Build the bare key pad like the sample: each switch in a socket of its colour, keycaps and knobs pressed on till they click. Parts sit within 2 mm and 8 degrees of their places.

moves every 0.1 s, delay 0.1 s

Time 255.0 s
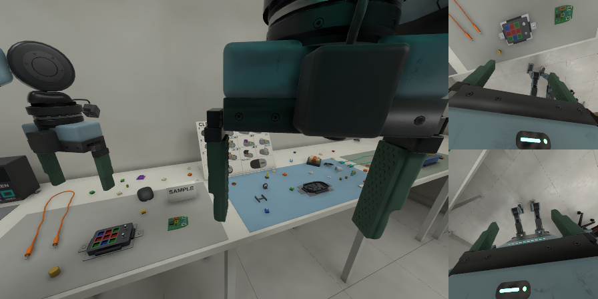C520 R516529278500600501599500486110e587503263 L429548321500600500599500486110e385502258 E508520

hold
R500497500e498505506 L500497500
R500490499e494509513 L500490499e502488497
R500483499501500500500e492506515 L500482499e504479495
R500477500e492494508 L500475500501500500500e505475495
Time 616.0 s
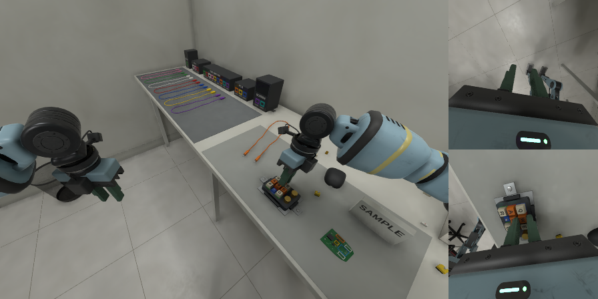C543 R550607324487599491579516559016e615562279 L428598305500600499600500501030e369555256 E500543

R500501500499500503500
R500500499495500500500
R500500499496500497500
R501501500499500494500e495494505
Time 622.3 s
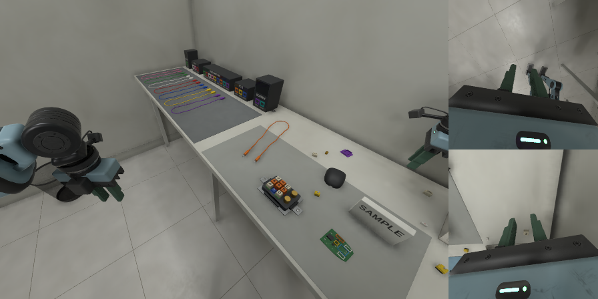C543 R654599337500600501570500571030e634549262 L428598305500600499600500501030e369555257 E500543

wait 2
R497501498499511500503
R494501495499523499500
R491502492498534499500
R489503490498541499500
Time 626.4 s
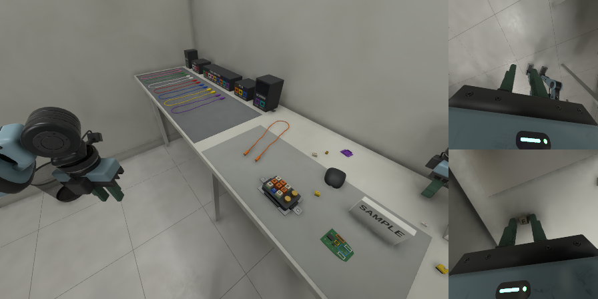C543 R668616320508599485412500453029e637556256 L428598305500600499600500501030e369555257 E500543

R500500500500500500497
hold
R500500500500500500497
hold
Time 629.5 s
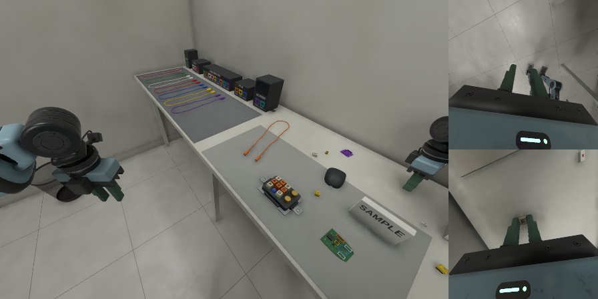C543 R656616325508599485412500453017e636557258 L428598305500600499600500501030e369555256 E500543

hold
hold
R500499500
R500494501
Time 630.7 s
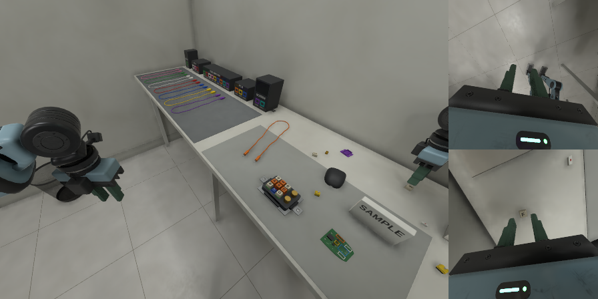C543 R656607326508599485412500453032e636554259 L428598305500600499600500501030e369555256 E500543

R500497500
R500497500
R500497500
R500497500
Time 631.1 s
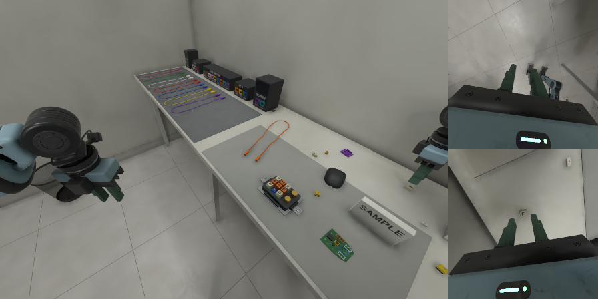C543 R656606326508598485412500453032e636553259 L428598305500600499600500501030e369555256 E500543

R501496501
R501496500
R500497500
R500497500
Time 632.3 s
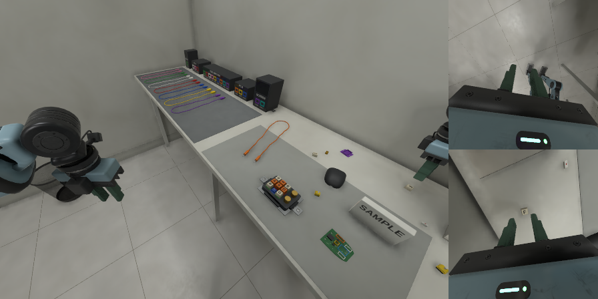C543 R656602327508599485412500453032e636552259 L428598305500600499600500501030e369555256 E500543

R501497500
R501497500
R502497500
R502497501
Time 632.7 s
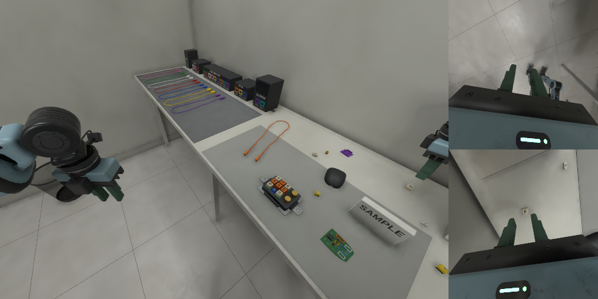C543 R657600327508599485412500453032e636551259 L428598305500600499600500501030e369555256 E500543

R502498501500497500497
R502498501499481501497
R503497501499464502500
R503497501499458503500
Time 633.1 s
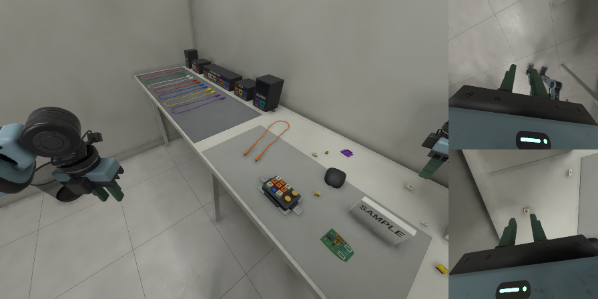C543 R658599327510598486423498436029e636551260 L428598305500600499600500501030e369555256 E500543

R502498501499457504500
R502499501499456504500e504497494
R502499502500456504500
R503499502500456505500
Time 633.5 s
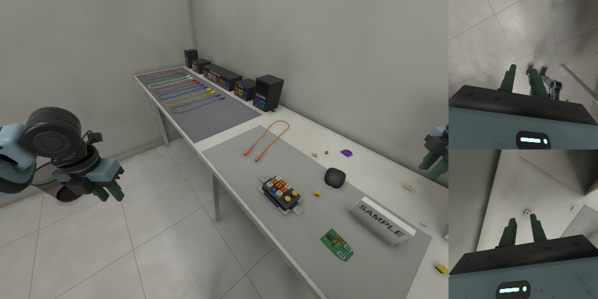C543 R659599328511599491478494403029e637551257 L428598305500600499600500501030e369555257 E500543

R502500502500456506500
R501499502501456506500
R501499502502457506500e503497495
R501499501502464506500
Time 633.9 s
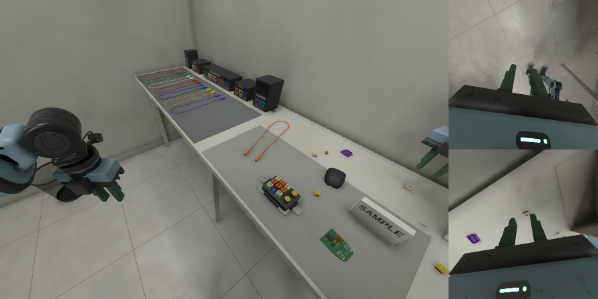C543 R660599329507600497537495407029e639551255 L428599305500600499600500501030e369555256 E500543

R501500501502473505500
R500500501501485503500
hold
hold
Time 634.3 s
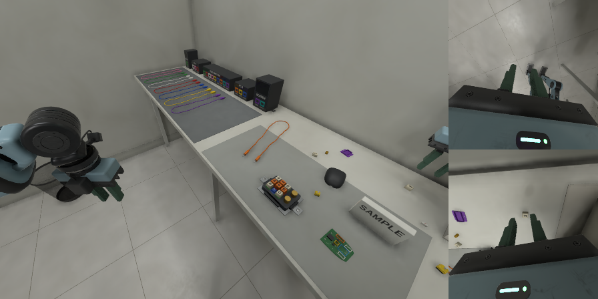C543 R660598329500600500571501430029e639550254 L428598305500600499600500501030e369555256 E500543

hold
hold
R495514495500508500500
R491528491500516500500
R492534491500518500500
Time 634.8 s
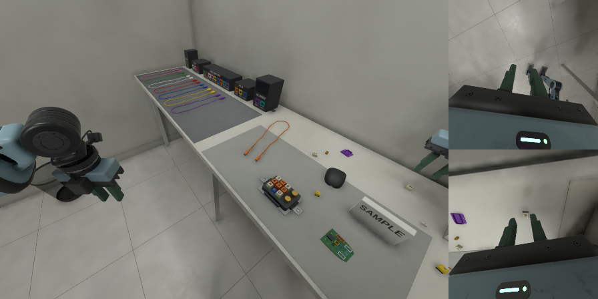C543 R658602328500600500565500424029e640550253 L428598305500600499600500501030e369555256 E500543

R494532494500517500500
R496528496500511500500
R499521499
R500511500
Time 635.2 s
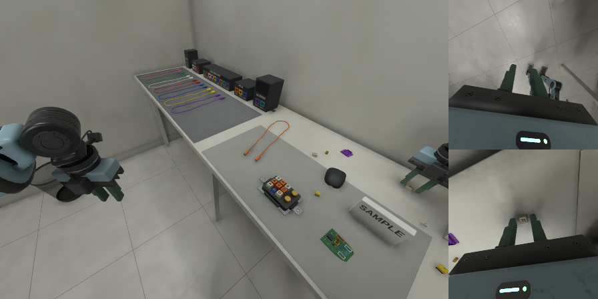C543 R656615325500600500549500413029e641555249 L428598305500600499600500501030e369555256 E500543

hold
hold
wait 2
R500499500500500501497
R500495501500500501496
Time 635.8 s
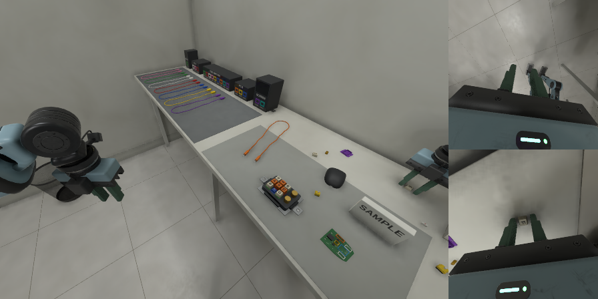C543 R656616325500600500549500413029e641556249 L428598305500600499600500501030e369555257 E500543

R500494501500500500497
hold
hold
R500500500500500500497
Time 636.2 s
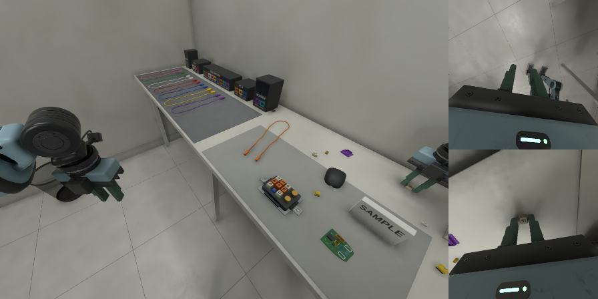C543 R656615325500600500549500413023e641555249 L428598305500600499600500501030e369555257 E500543

hold
R500500500500500500497
hold
R500500500500500500497
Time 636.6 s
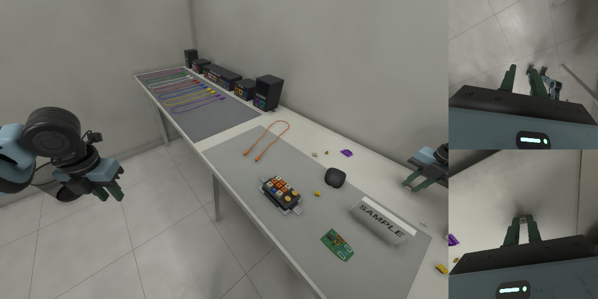C543 R656615325500600500549500413017e641555249 L428598305500600499600500501030e369555257 E500543

hold
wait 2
R500487500
R498472500500498500500e502488498
R488463499500490500500
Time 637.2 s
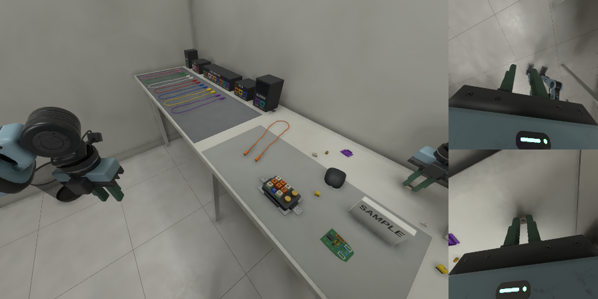C543 R656613325500600500549500413016e641555249 L428598305500600499600500501030e369555256 E500543

R474464499500481500500
R458476499500477500500
R445490498500477500500
R439498497500477500500
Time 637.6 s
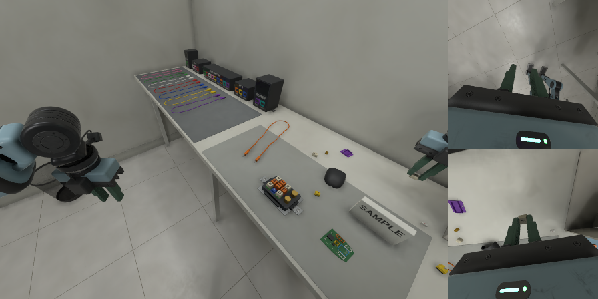C543 R648599325500600501565500424016e642550248 L428598305500600499600500501030e369555257 E500543

R438500497500477500500
R438501497499477500500e495500511
R438501498499477501500
R438500498500477501500
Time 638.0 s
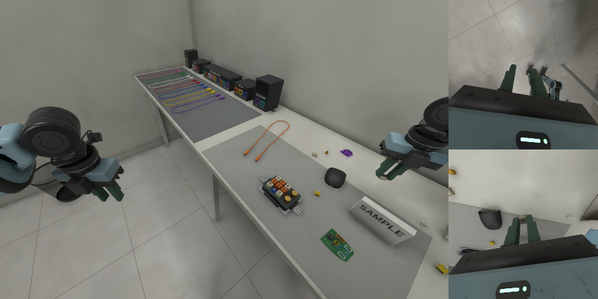C543 R619598324501600500589499455016e641551250 L428598305500600499600500501030e369555257 E500543

R438500497500477501500
R439500497500477500500
R439500497500477500500e482503527
R439500498500477500500e478502530
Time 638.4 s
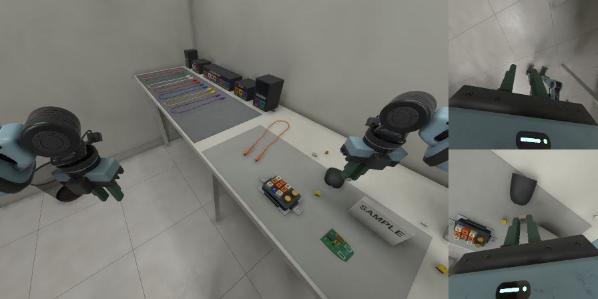C543 R595598323500600501599500484016e636553259 L428598305500600499600500501030e369555257 E500543

R439500498500477500500e474503532
R439501498500477501500e471503532
R440500498500477501500e468503531
R446500498500477500500
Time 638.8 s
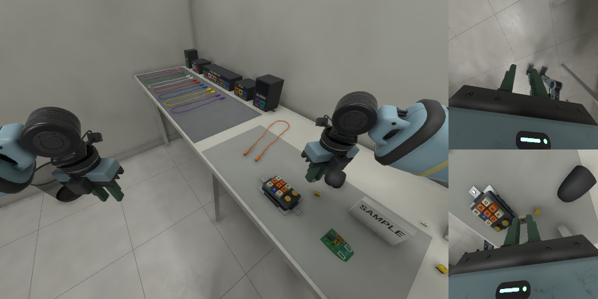C543 R568598322501600501598499519016e624554273 L428598305500600499600500501030e369555257 E500543

R454500498500477500500
R465500498500481500500
R475500499500486500500
R487500499500492501500
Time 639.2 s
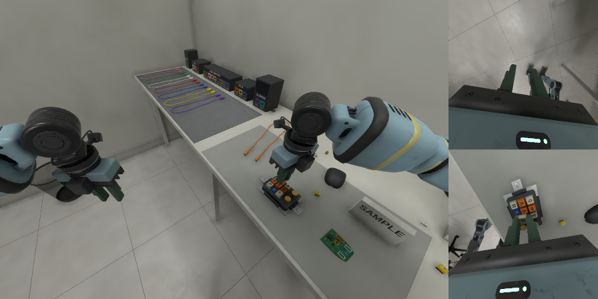C543 R546598321500600500586499552016e611555284 L428598305500600499600500501030e369555256 E500543

hold
R500500500
hold
hold
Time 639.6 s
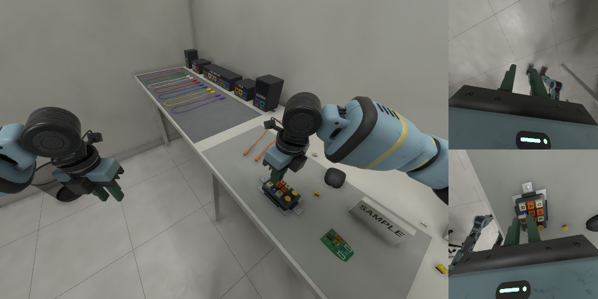C543 R540598320500600500580500560016e609556285 L428598305500600499600500501030e369555257 E500543

R501506499502500496500
R502513497505501493500
R502515497506501492500
R502514498506501492500
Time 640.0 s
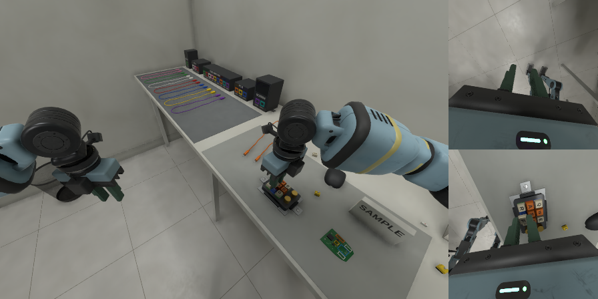C543 R541602320506600505580492559016e608556285 L428598305500600499600500501030e369555256 E500543

R501511499
R501508499501500498500
R501505500
R500502500
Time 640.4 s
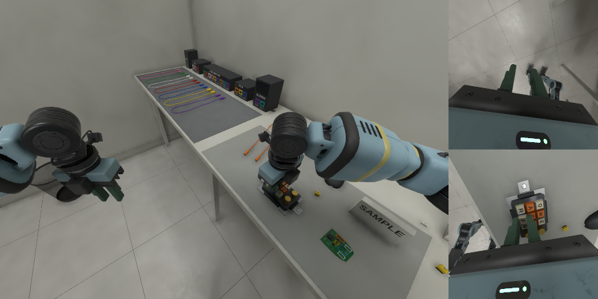C543 R542606319513599510580484558016e607558286 L428598305500600499600500501030e369555256 E500543

hold
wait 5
R500500500501500500500
R500502500
R500505500
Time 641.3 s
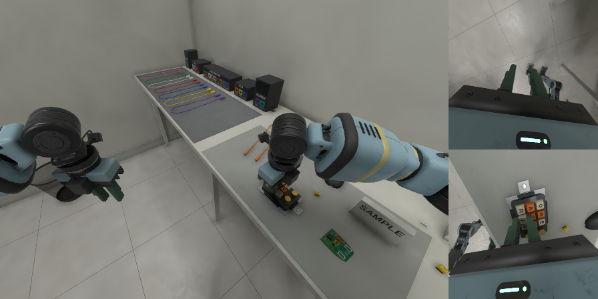C543 R541606319513599510580484558016e607558286 L428598305500600499600500501030e369555256 E500543

hold
hold
R500501500
hold
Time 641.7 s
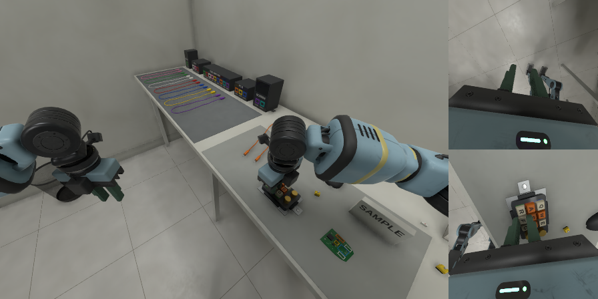C543 R542607319513599510580484558016e607559286 L428598305500600499600500501030e369555257 E500543

hold
R500501501503500500500
R500501501505500501500
R499501501502500503500
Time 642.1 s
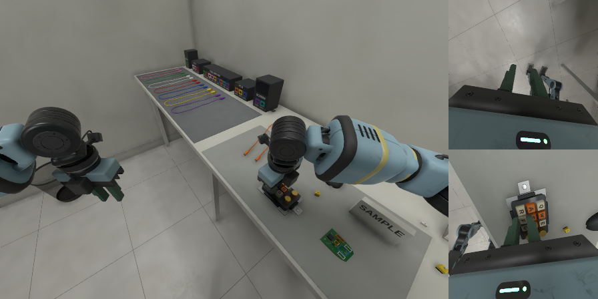C543 R541607319513599511580483558016e607559286 L428598305500600499600500501030e369555257 E500543

R499502500498500503500
R500502500495500500500e498497502
R500501499495500497500
R501501500499500495500
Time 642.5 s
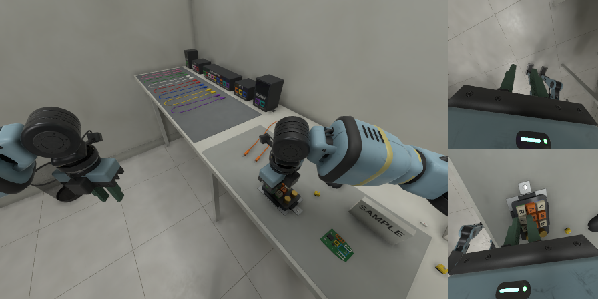C543 R541608319510599512580485558016e608558285 L428598305500600499600500501030e369555257 E500543

R502501501503500495500
R501501501503500499500
R500502500501500503500
hold
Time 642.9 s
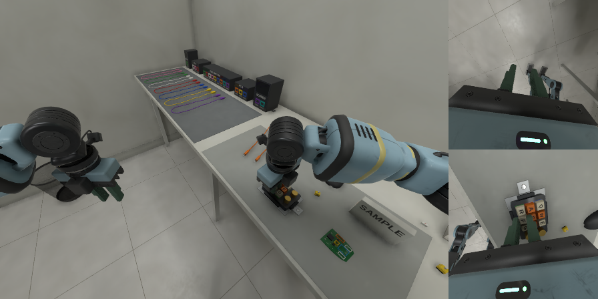C543 R542607319515598512579481558016e606557286 L428598305500600499600500501030e369555257 E500543

hold
hold
hold
R500501500
